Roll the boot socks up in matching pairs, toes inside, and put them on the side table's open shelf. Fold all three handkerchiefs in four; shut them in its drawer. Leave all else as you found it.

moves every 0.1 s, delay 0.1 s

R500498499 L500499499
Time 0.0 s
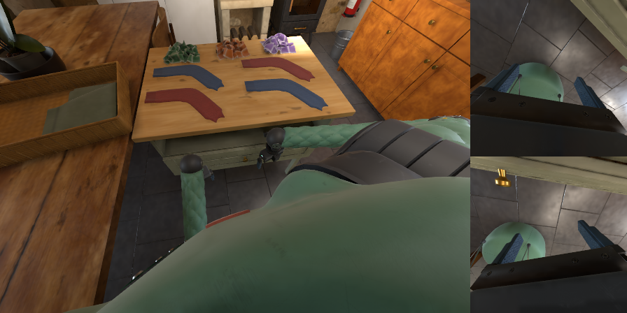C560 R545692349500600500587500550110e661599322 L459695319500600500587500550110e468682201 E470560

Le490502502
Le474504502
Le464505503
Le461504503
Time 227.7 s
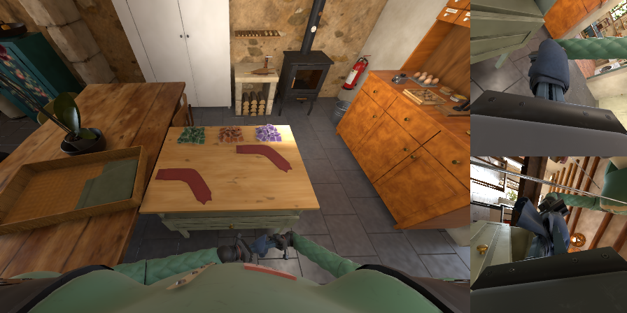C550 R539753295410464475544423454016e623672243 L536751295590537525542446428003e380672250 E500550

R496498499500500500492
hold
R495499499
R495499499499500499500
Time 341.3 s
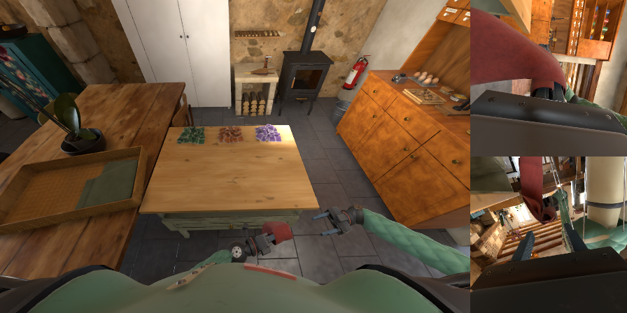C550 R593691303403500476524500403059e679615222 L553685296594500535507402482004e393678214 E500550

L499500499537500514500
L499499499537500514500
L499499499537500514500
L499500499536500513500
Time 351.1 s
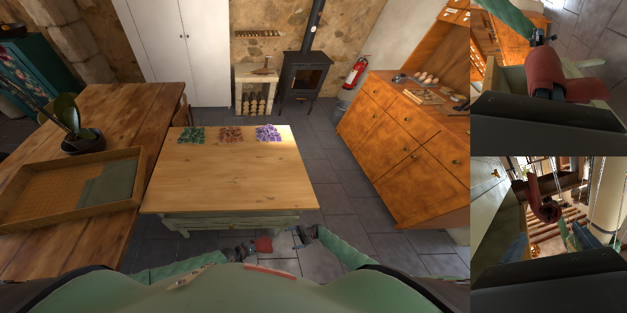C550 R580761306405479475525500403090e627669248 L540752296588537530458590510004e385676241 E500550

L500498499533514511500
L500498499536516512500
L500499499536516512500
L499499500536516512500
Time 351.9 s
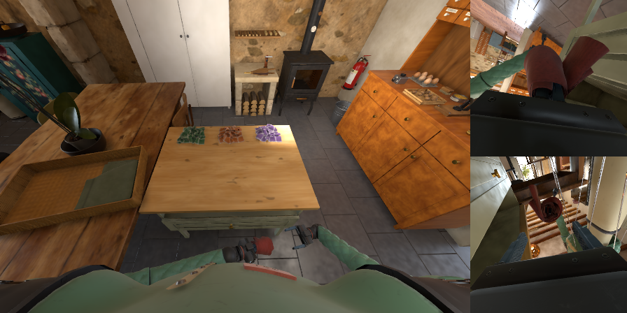C550 R580761306405479475525500403090e627669247 L540752296588537530465508593004e385676241 E500550

L499499499536516513500
L499499499537516513500
L499499500535515512500
L500499500529513510500
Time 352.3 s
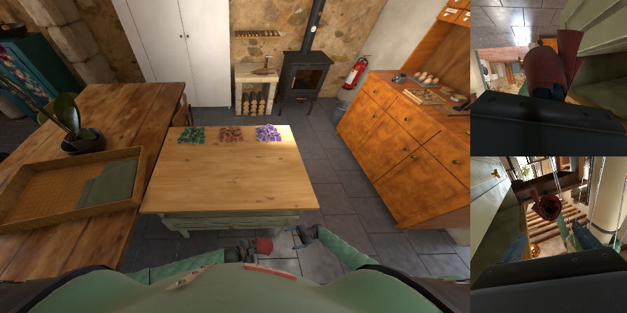C550 R580761306405479475525500403090e627669248 L540752296588538530487459590004e385676241 E500550

L500499500521509507500
L499499499511505503500
L499498499504502501500
hold
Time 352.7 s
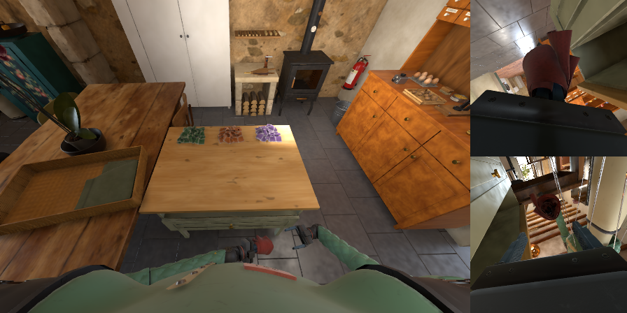C550 R580761306405479475525500403090e627669248 L540752296588538529501437578004e385676242 E500550

L500499499
hold
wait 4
R497498499501501501500
R495498499503501502504
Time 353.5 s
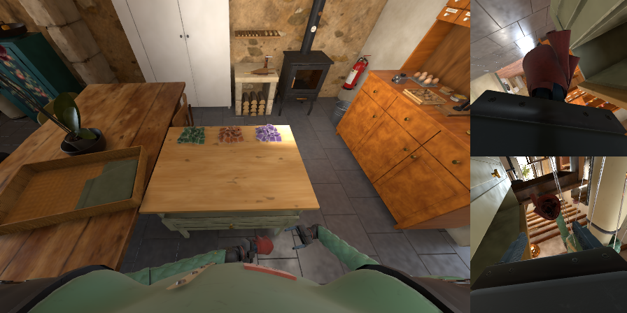C550 R580761306405479475525500403090e626669247 L540752296588538529501437578004e385676242 E500550

R491499499506502503500
R487499498509503505509
R483498497512504507500
R481498497513504507504
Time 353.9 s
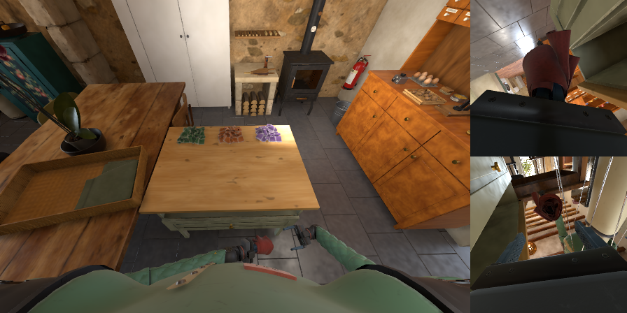C550 R576761305406476477521512403099e623671246 L540752296588538529501437578004e385676242 E500550

R481498498513504507500
R481498498513505508504
R480498497514505508500
R481498496513504508503
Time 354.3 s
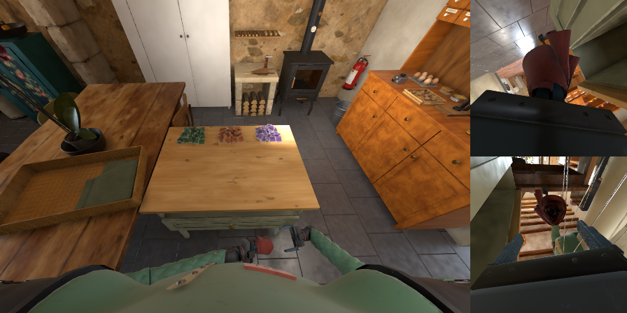C550 R568761305407470478512533406107e617674245 L540752296588538529501437578004e385676242 E500550

R480497496513504507500
R480496495514505506500
R480494493514505505500
R479493491513505505500e496503489
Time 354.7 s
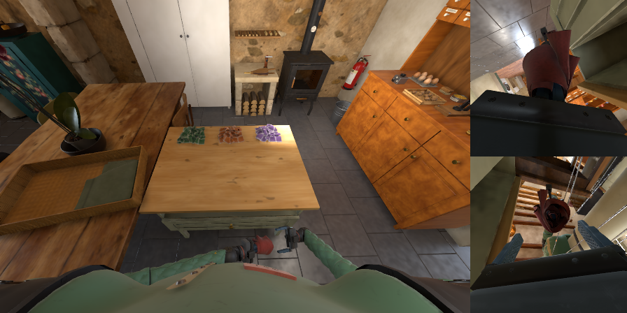C550 R560760303409465477502552415110e612677241 L540752296588538529501437578004e386676242 E500550

R478492491511504504500
R479491491508503502500
R478490491506503501500
R479490491504502501500
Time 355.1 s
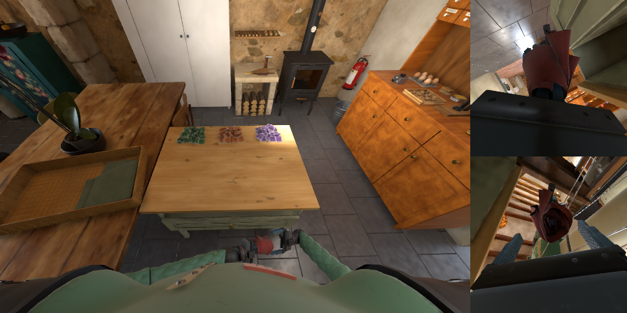C550 R551757300409464477494564423110e612677234 L540752296588538529501437578004e386676242 E500550

R480492492
R482493494
R487495495
R492495497
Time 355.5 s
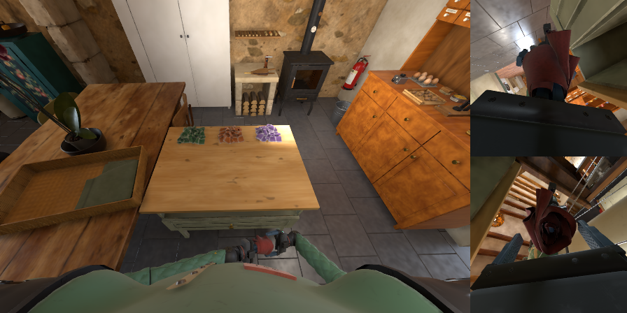C550 R543754297409464477493566425110e611678230 L540752296588538529501437578004e386676242 E500550

hold
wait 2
R499499499
R499499499500500500475
hold
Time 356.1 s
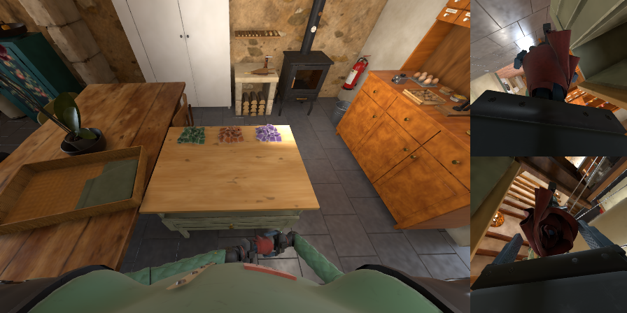C550 R542753296409464477493566425110e611678229 L540752296588538529501437578004e386676242 E500550

hold
hold
R499499500500500500475
hold
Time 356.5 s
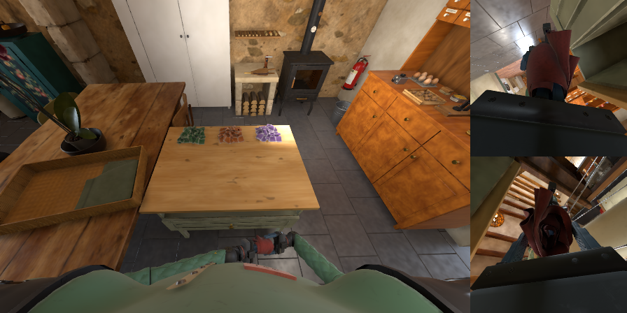C550 R542753296409464477493566425074e611678229 L540752296588538529501437578004e386676242 E500550

hold
hold
R500499499501500500490
R500499499501500500490
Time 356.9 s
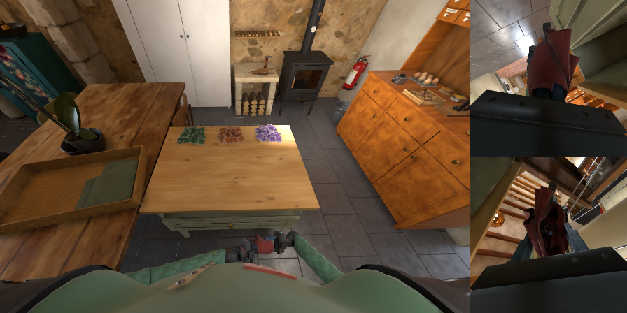C550 R541753296410464477493566425051e611678229 L540752296588538529501437578004e386676242 E500550

R500498499500500500490
hold
R499499500
R499499500500500500490
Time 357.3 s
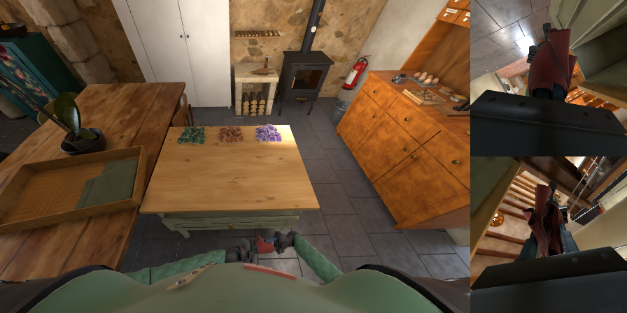C550 R542753296410464477493566425041e611678229 L540752296588538529501437578004e386676242 E500550

R499499499500500500490
R498498499500500500490
R498498499500500500490
hold
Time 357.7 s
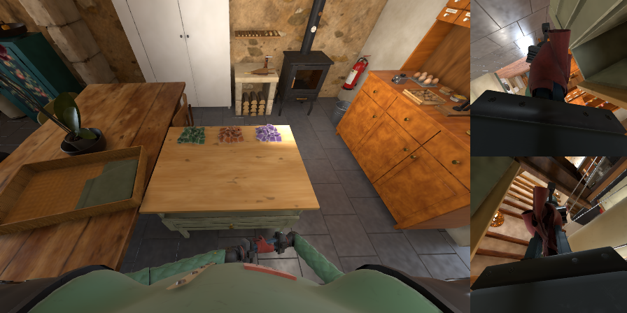C550 R542754296410464477493566425024e611678229 L540751296588538530501437578004e385676242 E500550

R498497500500500500490
R498497500500500500490
R497497500500500500490
R497497500500500500490
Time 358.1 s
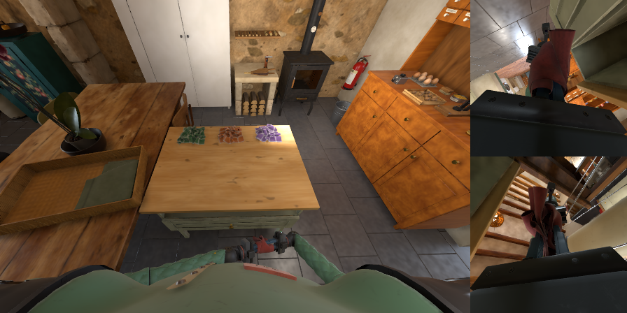C550 R542754296409465477493566425019e611678229 L540751296588538530501437578004e385676242 E500550

R497497500500501501490
R498497500500501501490
R498497500500500500491
hold
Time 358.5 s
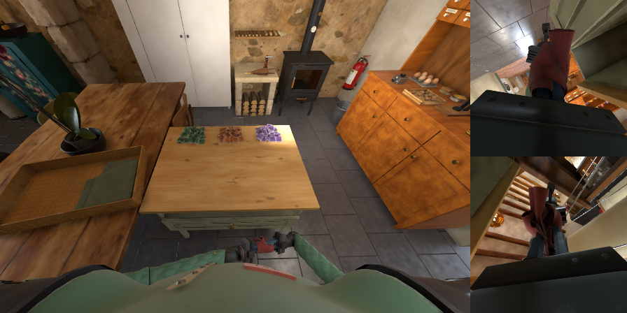C550 R542754296409465477493566425018e611678229 L540751296588538529501437578004e385676242 E500550

R497497500
R497497500500501501500
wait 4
L500500498500500500510
L499499498500500500508
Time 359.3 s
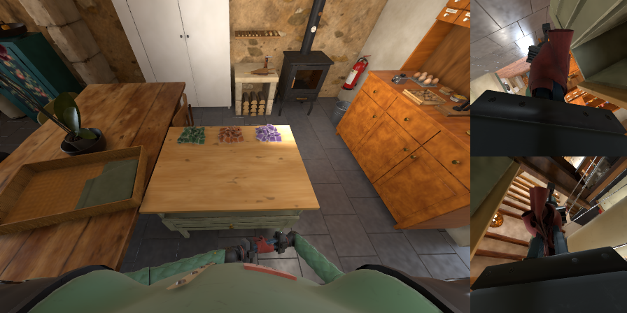C550 R542754296409465477494566425019e611678229 L540751296588538529501437578004e385676243 E500550

L498499497498499499500
R497496501500500501493 L498500496495498498500
R497496501500500501493 L498500496492497497500
R498496501500501501493 L498500497490496497500
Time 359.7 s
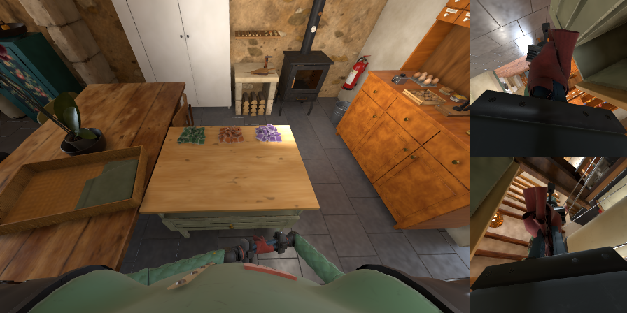C550 R542754296409465476494566425014e611678230 L539751296588537530498441580009e384675241 E500550

R498497501500501501493 L497500496489496497500
R498497501500501501494 L496499496489496497500
R498497501500501501494 L494498496490496497500
R499497501500501500494 L493497495491496497500
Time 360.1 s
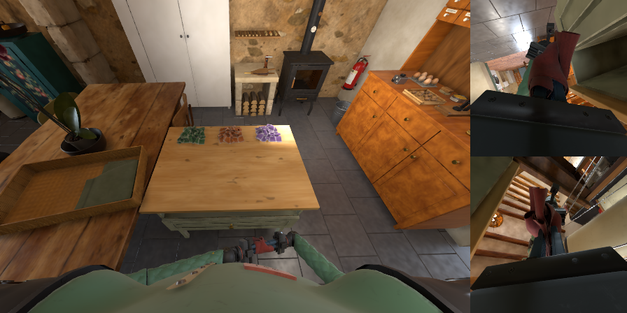C550 R542754296410464476494566425011e611678229 L538750295588538530490453588009e383675241 E500550

R500498501500501500494 L492497495492497497500
L491496494493498498500
L490496494
L490495495
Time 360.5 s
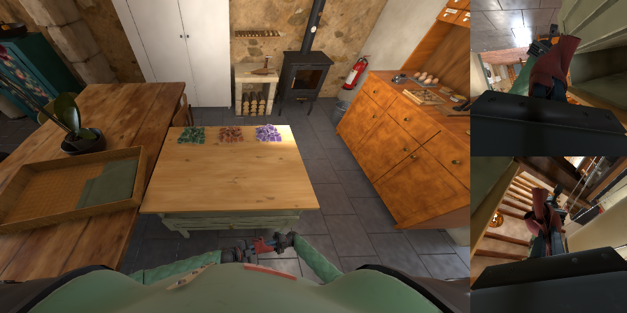C550 R541753296409465477494566425011e611678229 L535749295588538530485462591010e381674240 E500550

L491496496
L492496496
L495497497
L497498498
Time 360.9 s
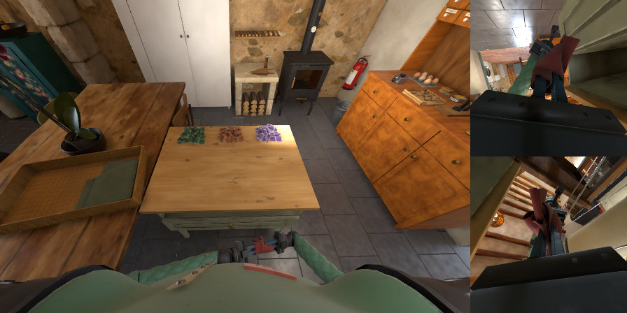C550 R542753296409464477493566425011e611678229 L532748293588538530485464592011e377672239 E500550

L498498499
hold
hold
hold
